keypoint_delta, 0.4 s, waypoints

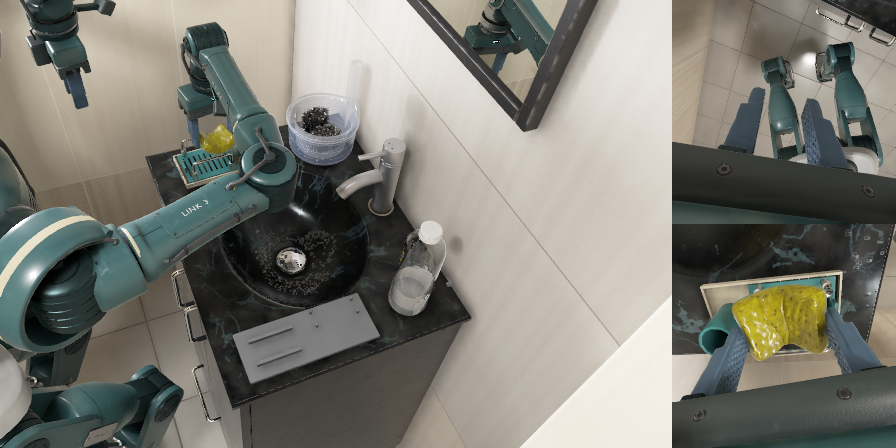R -165 826 879, 0 100 -1, -82 0 -57, 66. L -373 677 796, -1 100 0, 54 0 -84, 34. Base. Camera 1758, 7 78 63, 100 -9 0

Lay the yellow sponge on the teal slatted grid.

R480512518501500489498500512 L500500500500500500500500500 B500500500
